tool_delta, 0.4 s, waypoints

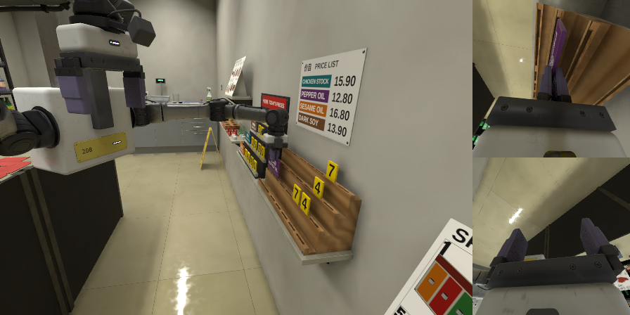R -205 33 374, 0 100 0, -38 0 -93, 94. L 170 302 920, 0 100 0, 99 0 17, 5. Base. Camera 454, 1 31 95, 100 -2 0

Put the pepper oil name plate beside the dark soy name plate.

R500500500 L511461480500500500502 B500500500
